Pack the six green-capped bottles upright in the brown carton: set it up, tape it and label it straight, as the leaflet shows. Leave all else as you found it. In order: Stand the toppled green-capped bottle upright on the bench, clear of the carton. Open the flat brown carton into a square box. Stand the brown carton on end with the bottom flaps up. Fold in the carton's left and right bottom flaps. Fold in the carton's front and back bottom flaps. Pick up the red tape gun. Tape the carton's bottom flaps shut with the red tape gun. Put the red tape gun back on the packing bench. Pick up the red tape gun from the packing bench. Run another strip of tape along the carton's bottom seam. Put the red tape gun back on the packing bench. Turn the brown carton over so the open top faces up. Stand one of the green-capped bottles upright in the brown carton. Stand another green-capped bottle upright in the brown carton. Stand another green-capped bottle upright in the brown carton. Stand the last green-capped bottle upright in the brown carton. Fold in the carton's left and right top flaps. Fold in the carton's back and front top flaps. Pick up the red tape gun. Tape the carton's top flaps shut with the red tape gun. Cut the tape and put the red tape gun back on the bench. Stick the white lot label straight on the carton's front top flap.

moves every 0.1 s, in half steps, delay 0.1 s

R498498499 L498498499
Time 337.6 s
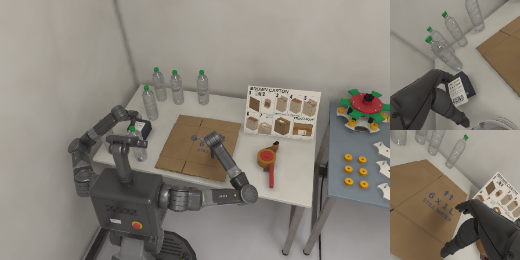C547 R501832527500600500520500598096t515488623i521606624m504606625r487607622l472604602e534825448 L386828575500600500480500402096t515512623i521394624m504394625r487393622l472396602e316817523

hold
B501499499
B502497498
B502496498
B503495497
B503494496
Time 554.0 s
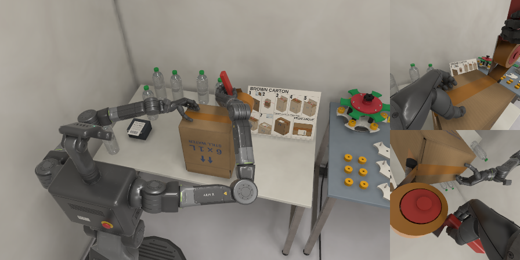C547 R520728526529498596419553526015t521531623i521563626m504560626r487557621l474556609e525754410 L477771535569569479454520413057t516489625i521417625m504417625r488416622l472414609e354755512

R449502514492500478500t494528488l499500500
R464502512500500503500
R475504508506500521500 Lt493500499
R482506506508500531500t494528488l501500500
R476504506508498531500t495530488i499487496l502498499 Lr497507500
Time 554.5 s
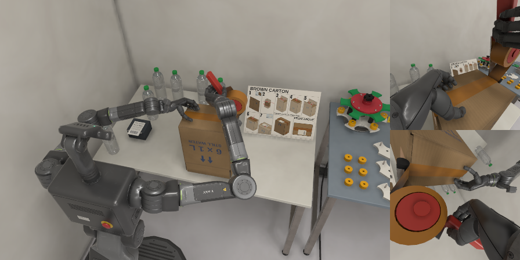C547 R510730529530498595422557526016t518529624i522561625m504560626r487559622l472558609e524754415 L477771535570569480455520413058t516490624i521417625m504417625r488416622l472414609e354755512

R468502510506498524500t497531487i499490496m501492496l502496499
R458498512504500514500i499493498 Lt493499500
R453498513i500495498m500493497r501493497l501495498
R464496512497500495500t501534487i500496499l502495498
R485490506493500481500t502535486i500495498
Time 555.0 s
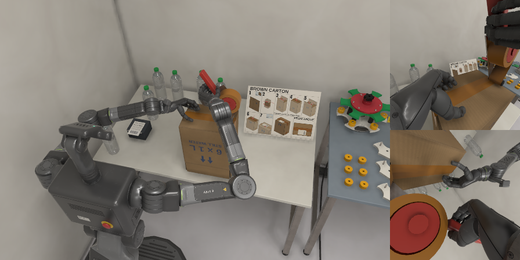C547 R501730531530498595415545527017t513526624i521557625m504559625r487561622l472561610e524756416 L477771534570569480455521413057t516489625i521417625m504417625r488416622l472414609e354755512

R504484501492500469500m501493497l503497499
R510482498491500467500t500532487i499491497r501494498
R514482496492500478500t497529488i499487496m501490496l501499499
R524484494500500497500i499483494m501489495
R533488491506500515500t494526489i499481493l498501500
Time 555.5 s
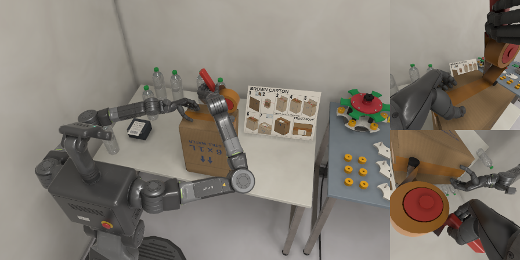C547 R503727531529499596427564523015t520533623i521565626m504562626r488559621l475558608e523753421 L477771534570569480455521413057t516489625i521417625m504417625r488416622l472414609e354755512

R542492488508500528500 Lt493500499
R544492488510500535500
R544494488510500535500t492526489r500495498
R542494488510500535500
R542494488512500536500 Lt493501499
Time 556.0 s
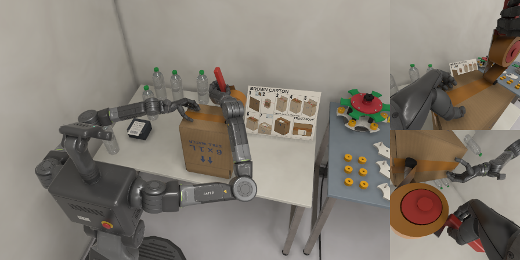C547 R515725527530499596413540527016t518532624i521563626m504561626r487559621l473559608e524755414 L477771534570569480455521413057t516489624i521417625m504417625r488416622l472414609e354755512

R542494488512500536500
R542494488510500535500
R537498490510500535500t492527488i500483494 Lt493500500
R528506492512502536500
R519514495510500537500
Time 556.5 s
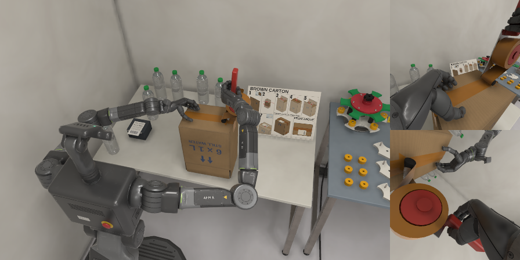C547 R526725524529500596405506529016t518531624i521563626m504561626r487559621l473559608e525758407 L477771535570569480455521413058t516490624i521417625m504417625r488416622l472414609e354755512

R515518497509500536500
R513520498510500535500t491527488i499484494
R511522496512500536500
R513518498510500535500t492528488i499486495
R514512496510500532500
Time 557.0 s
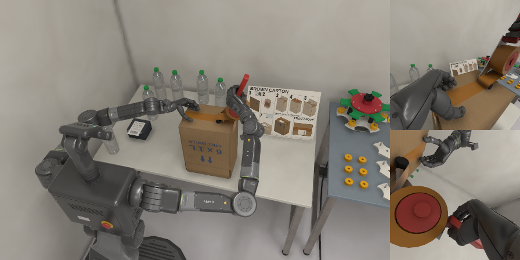C547 R531731523529501596409471528016t516530624i522561625m504561625r487559621l472559609e523765403 L477771535570569480455521413058t516490624i521417625m504417625r488416622l472414609e354755512

R517486496506500524500
R518448494i498489496r501494498l501499500
R514434496
R505460497
hold
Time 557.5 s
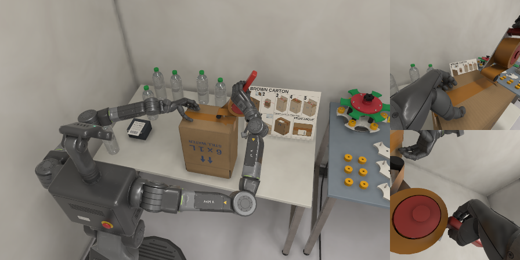C547 R535723522529502596413458527016t515529624i521560625m504560625r487560622l472560609e523765404 L477771535570569480455521413058t516490624i521417625m504417625r487416622l472414609e354755512

hold
hold
hold
R481490507497504485500
R466484513493506471500
R459480515493506465500
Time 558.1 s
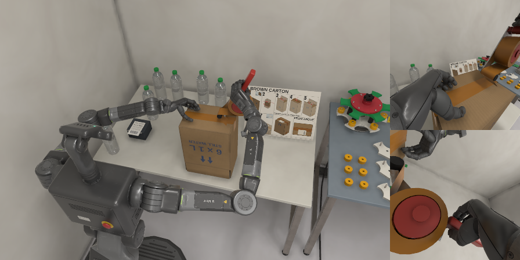C547 R534722522531501595411465529016t515529624i521560625m504560625r487560622l473560609e524764404 L477771535570569480455520413058t516490624i521417625m504417625r488416622l472414609e354755512

R459482515493506465500
R460486513491506464500
R460488513491506464500
R454494514490504465500
R450500516490502465500
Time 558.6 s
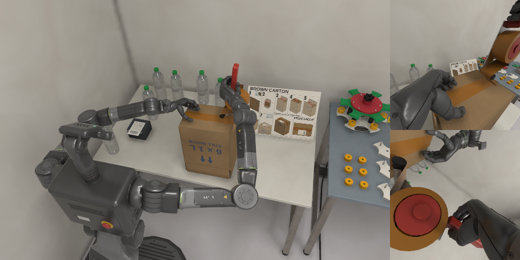C547 R524719526536496593407497536016t515529624i521561625m504560625r487560622l473560609e525756405 L477771535570569480455520413058t516490624i521417625m504417625r488416622l472414609e354755512

R446504517490500465500
R445504516490500465500
R445504516490500465500
R446504515488500464500t494529488i500487495l500499500
R447504516488500464500
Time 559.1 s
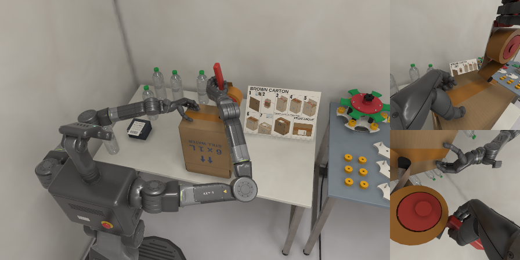C547 R510721530535493594411529535016t515530624i521562625m504561625r487559621l473559609e525753411 L477771535570569480455520413058t516490624i521417625m504417625r488416622l472414609e354755512

R452502514490500465500
R468500510494500479500
R486498504
R497500500500498497500i499484495
R498498499
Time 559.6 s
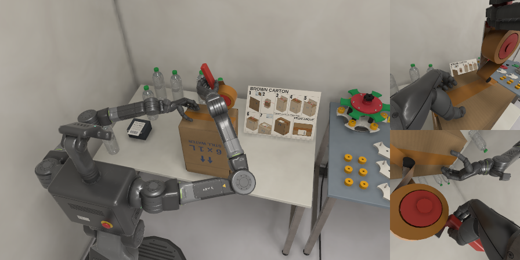C547 R502722532534492594418547533016t516531624i521563626m504561625r487559621l473558609e524752418 L477771535570569480455520413058t516490624i521417625m504417625r488416622l472414609e354755512

Lt493500500
R496496502498500499500
R493500502498500496500
R483514504492496485500
R475528505485494477500t492527489m500489495
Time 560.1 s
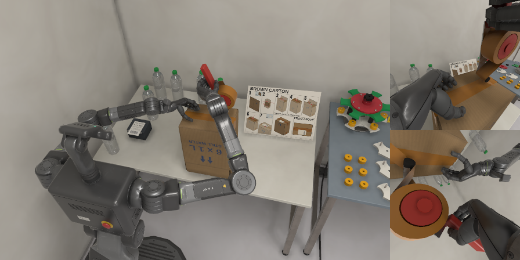C547 R502722532532492594419549532016t517531624i521563626m504561626r487559621l473558609e524752418 L477771535570569480454520413057t516490625i521417625m504417625r488416622l472414609e354755512

R472530508487492481500
R476524506492494491500
R483516504498496509500
R490508502505498525500 Lt493501499
R493504502509500533500
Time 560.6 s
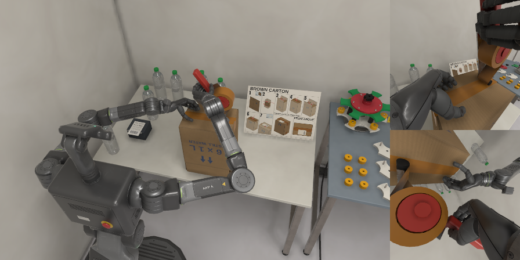C547 R496729533527496596420555525016t514530624i521561626m503561625r487560622l472559609e523752421 L477771534570569480454520413057t516489625i521417625m504417625r488416622l472414609e354755512

R489502504510500532500t494529487i500488495
R474500507505500522500t496531487i500490496r501494498
R463500510501500511500t498532487i500493497m501491496l500497499
R469500508t500533487
R486500504i499495498
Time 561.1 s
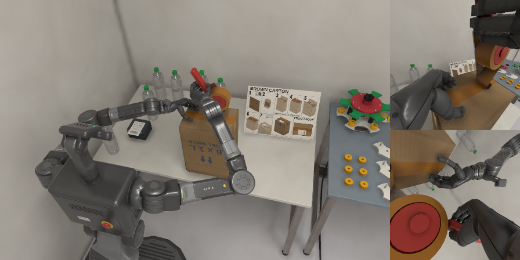C547 R491729535528497596411537527017t510527624i521557624m503560625r487561622l472562609e523756420 L477771534570569480455521413058t516490624i521417625m504417625r488416622l472414609e354755512

Rt501533487
Rt502533487
Ri500494498 L489518504
R493500505t503532487 L459494505493492505500
R488500505l500496499 L427466506491486508500r497506499e447474513
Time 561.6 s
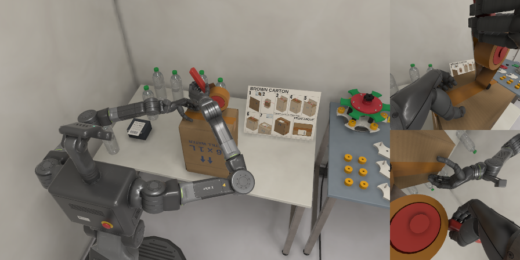C547 R491729534528497596411537527017t510527624i521558624m503560625r487561622l472562609e523756421 L476771534569569480455520413057t515489624i521417625m504417625r487417622l472414609e354755512

R483498504502500501500t503532487 L411440503492484506500t498501500e432462513
R482498500t504533487 L412424499493486505500t504500501r500497500e437452510
R480498499 L426420501496488505500t505500501r502495501e446450505
R475500502 L441412508500490506500t505499500r502495501
R462498507 L457404516508494506500r502497500
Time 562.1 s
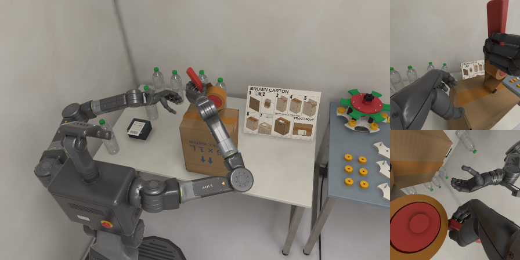C547 R487729536528496596411537527017t511527624i521558624m504560625r487561622l472562609e523756422 L456755536568571485466513407058t513490625i521417625m504417625r486418622l472414609e338746514

R452500514t505533487 L469402524512496507500
R445500516 L476394529515496507500
R443500515t506533487 L478394529516498509500e507430488
R443498512l499496499 L478394526516498509500
R443498512 L479394524515496507500
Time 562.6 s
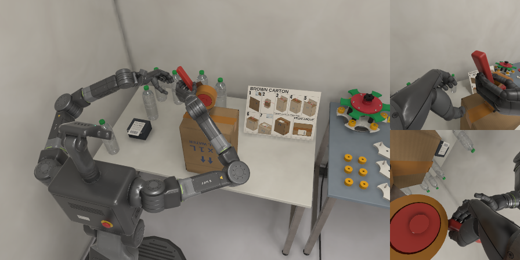C547 R475729540528496596411538527017t511527624i521557624m504560625r487561622l472562609e520757431 L449729544563577497468522408057t515489624i521417625m504417625r487416621l472414609e337730513

R444498513t507533487 L478396526516496506500
R444500513e481502541 L480398527516496506500
R443500515e479500540 L478396529515496507500e522440474
R443498515t507533487i499495498 L478396529515496507500e524440471
R444498513 L478394526518496507500e531442469
